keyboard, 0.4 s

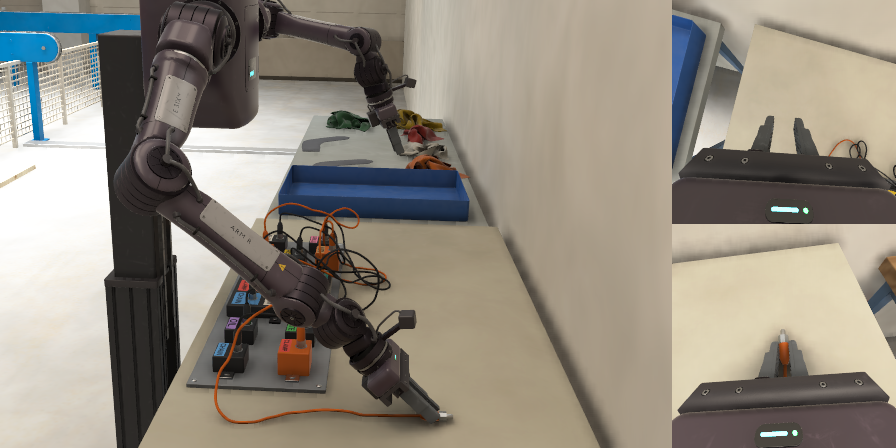R 165 661 1091, 72 69 -6, -8 0 -100, 13. L 168 419 1960, 37 93 4, 12 0 -99, 28. Base. Camera 670, 1 31 95, 100 -2 0

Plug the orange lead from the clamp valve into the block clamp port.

R> r4 x13
